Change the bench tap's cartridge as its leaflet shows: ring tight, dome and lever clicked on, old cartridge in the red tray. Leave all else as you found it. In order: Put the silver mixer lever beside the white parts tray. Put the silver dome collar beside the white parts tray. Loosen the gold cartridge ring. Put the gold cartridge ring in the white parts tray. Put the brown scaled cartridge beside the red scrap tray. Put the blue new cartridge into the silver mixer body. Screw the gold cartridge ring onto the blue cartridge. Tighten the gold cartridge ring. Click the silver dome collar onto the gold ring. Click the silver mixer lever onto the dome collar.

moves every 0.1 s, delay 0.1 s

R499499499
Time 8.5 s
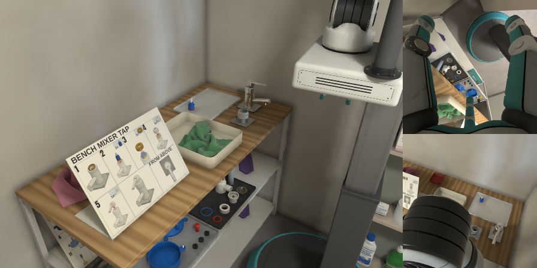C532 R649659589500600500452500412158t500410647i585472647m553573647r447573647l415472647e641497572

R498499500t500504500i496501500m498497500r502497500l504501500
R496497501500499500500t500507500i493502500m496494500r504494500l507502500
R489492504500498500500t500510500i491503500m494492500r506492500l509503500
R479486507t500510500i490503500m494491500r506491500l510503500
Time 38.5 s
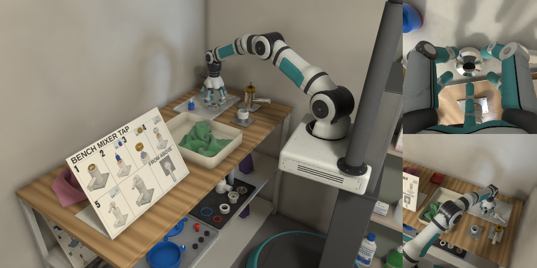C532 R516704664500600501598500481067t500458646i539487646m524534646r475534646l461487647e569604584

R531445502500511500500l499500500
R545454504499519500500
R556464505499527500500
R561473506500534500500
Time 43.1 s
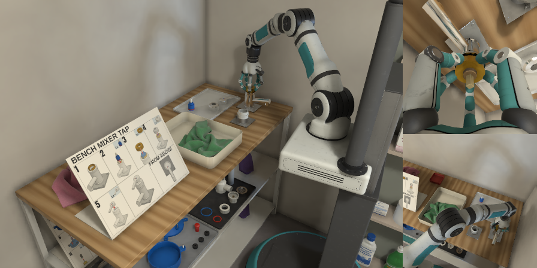C532 R565689670500600500407500536044t500471644i528491645m518524645r482525645l472491645e594582582

R501497500500445499500
R501497500500446499500
R501497499500446500500
R501497499500445500500
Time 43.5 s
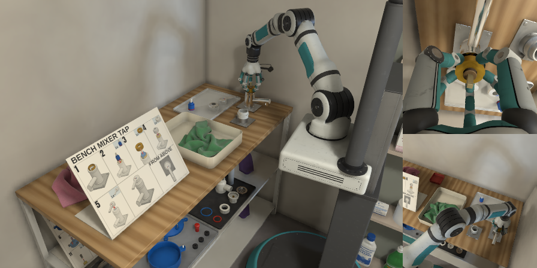C532 R565689670500600500409500458044t500471644i528491645m518524645r482525645l472491645e594582582

R500497499500445499500
R500497499500446499500
R501497499500448500500
R501497499500452500500t500525486i464511476m476471476r525470475l537513475
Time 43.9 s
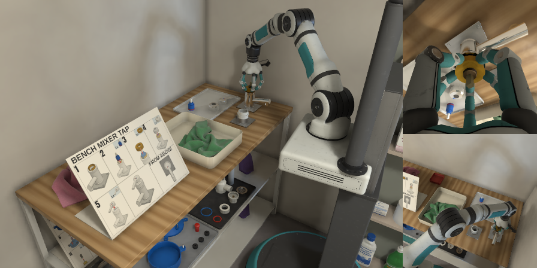C532 R565689670500600500466500406044t500471644i528491645m518524645r482525645l472491645e594582582

R501497499501463500500t500512495i482506492m488485492r513485492l519506492
R501497499501475500500t500499500i500500501m500499500r500499500l501500500
R501497499500486500500i501500500m501500500r499500500l500499500
Rr500500499l500500499
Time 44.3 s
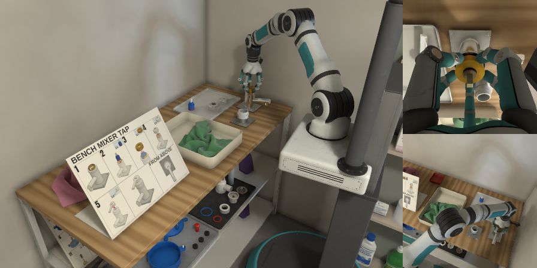C532 R565688670500600500505500400047t500469645i529491646m519526646r481526646l470490646e594582582

Rt500500499i500500499m500500499r501500499l500501499
Rt500499499i501499499m501501499r501501499l500500499
Rt500494500i506497500m503505500r498504500l495499500
Rt500490501i509497501m505508501r496507500l491497500
Rt500492502m504506502
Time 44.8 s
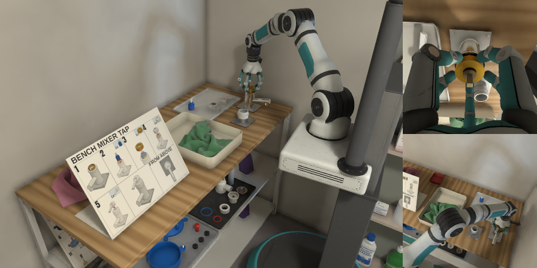C532 R565688670500600500507500400058t500464645i534489645m522530645r478530646l465489646e594582582

R500499499500507500500t500495502m503504501r497504501l495498501
R500499499500516500500i503499501
R500499498500529500500
R500499498501540500500t500499500
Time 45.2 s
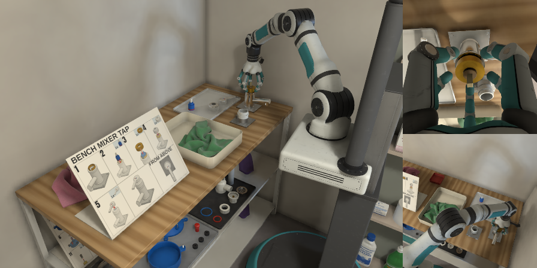C532 R565688670500600500484500401068t500459647i539487647m525534646r475534647l460487647e594582582

R500499499501548500500
R500499499500551500500
R501499499500553500500
R501499499500554500500
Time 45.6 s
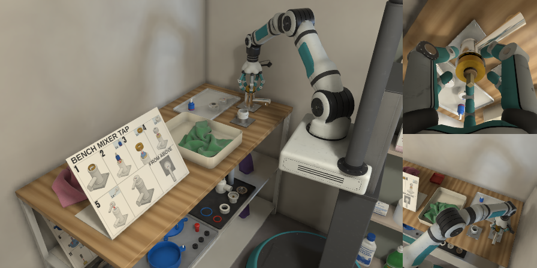C532 R565688670500600500428500430068t500458647i540487647m525534646r475534647l460487647e594582582

R501498499500554501500
R500499499501553501500
R500499499501553500500
R500499498500554500500
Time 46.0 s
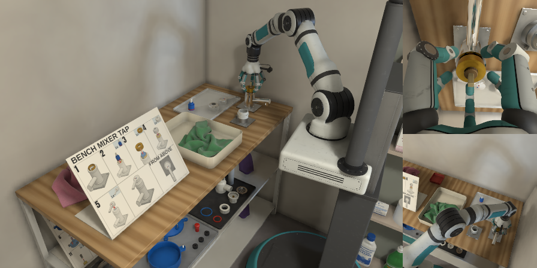C532 R565688670500600501400500502068t500458647i540487647m525534646r475534647l460487647e594582582

R500499498500554500500
R501499499500554500500
R501498499500553501500
R501498499500553501500
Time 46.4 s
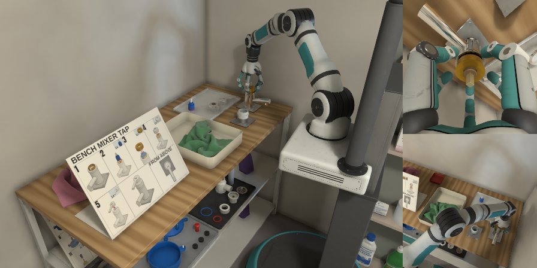C532 R565688670501600500431500573068t500458647i540487647m525534646r475534647l460487647e594582582

R500499499500554500500
R500499499500554500500
R500499499501553500500
R501498499501553500500
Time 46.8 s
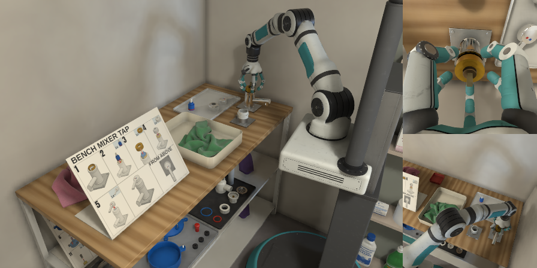C532 R565688670501600500513499599068t500458647i540487647m525534646r475534647l460487647e594582582

R501499498500554501500
R501499499500554501500
R500499499500553500500
R500498499500550500500
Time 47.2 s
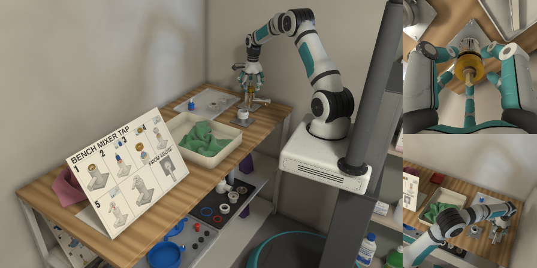C532 R565688670500600500573500568068t500458647i540487647m525534646r475534647l460487647e594582582

R500499499501546500500t500501500i498500500m499499500r501499500l501501500
R501499499501534500500t500505500i495502500m497497500r503496500l505502500
R500499498500521500500t500508500i492503500m495494500r505493500l508503500
R500498498500512500500t500510500i490503500m494492500r506491500l510503500
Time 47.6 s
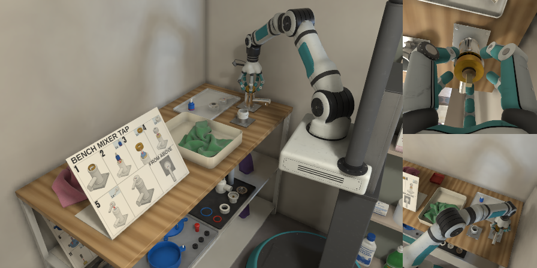C532 R565688670500600500599499516064t500460647i537488647m523532646r476532647l462488647e594582582

R500499499500507500500t500506500i499500500m497496500r503496500l505501500
Rt500508497i488504495m493490496r507490495l512504495
R501499499t500519491i473509486m484478487r516478486l527509486
Rt500530483i460513473m477467474r524466473l540513473
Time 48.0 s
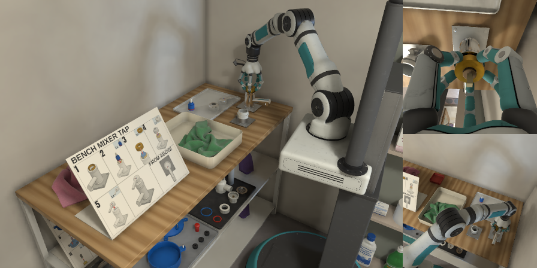C532 R565689670501600500600499507047t500468646i530490645m518525646r481526646l470490646e594582582

Rt500531481i459513470m476466471r525465470l542514469
Ri460513471m476467472
Rr524465471l541514470
R501497499500496500500
R501497499500488500500t500530482
R501497499500477500500
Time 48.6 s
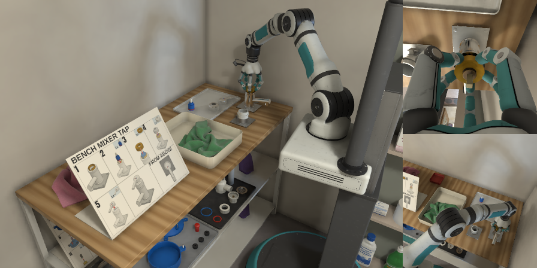C532 R565689670500600500600500510044t500470645i528491645m517524645r482525645l471490645e594582582

R501497499501464500500
R501497499500454500500
R501497499500449500500
R501497499500446500500
